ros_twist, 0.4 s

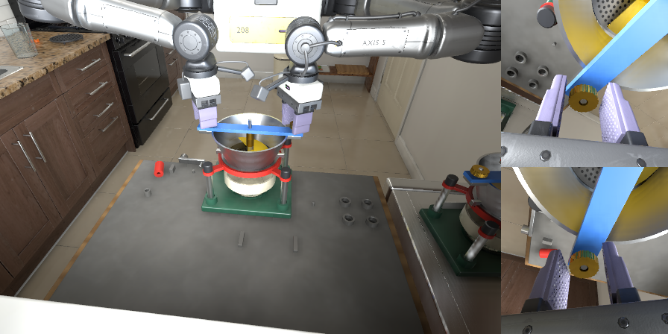R 407 -109 224, -1 0 -100, 87 49 -1, 37. L 407 94 223, 0 0 -100, -87 -49 0, 37. Base. Camera 1001 64 549, -79 -9 -61, -12 99 0

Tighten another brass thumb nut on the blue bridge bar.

right_twist: {linear: {x: 0.000, y: 0.000, z: 0.000}, angular: {x: 0.02, y: 0.00, z: 1.63}}
right_gripper: {position: 0.037}
left_twist: {linear: {x: 0.000, y: 0.000, z: 0.000}, angular: {x: 0.00, y: 0.00, z: 1.60}}
left_gripper: {position: 0.037}
cmd_vel: {linear: {x: 0.000, y: 0.000}, angular: {z: 0.000}}
